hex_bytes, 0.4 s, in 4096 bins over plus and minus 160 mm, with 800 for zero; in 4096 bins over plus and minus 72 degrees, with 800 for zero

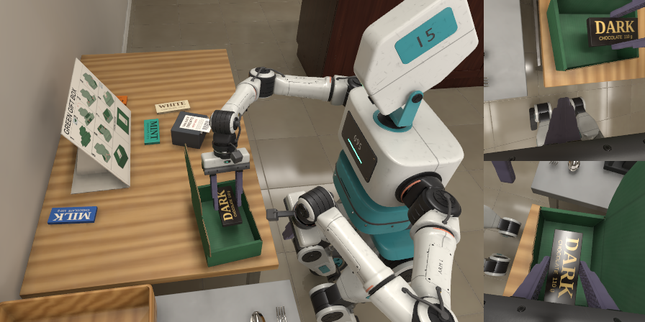R -8 903 720, 5 95 -30, -97 -3 -26, 58. L 161 889 603, -9 94 33, -25 -34 91, 0. Base. Camera 1018, 3 71 70, 100 -4 0

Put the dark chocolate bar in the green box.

7DB7FE87F80080080098B800800800800800800FFE800800800
